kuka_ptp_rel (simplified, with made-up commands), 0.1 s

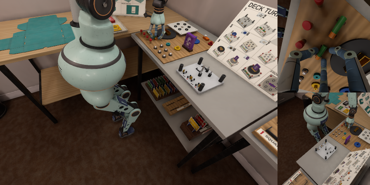R joints -16 27 126 -7 18 23, 350 106 824, 1 0 -100, 100 -1 1, 34, tips 0 -25 146, 22 12 147, -21 12 147. Torso joints 263. Base. Camera -155 -623 1278, 30 57 -77, 89 -45 2

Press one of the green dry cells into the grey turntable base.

PTP_REL {A1 0.01, A2 0.07, A3 -0.04, A4 -0.01, A5 -0.03, A6 0.00}
GRIP(34.5)
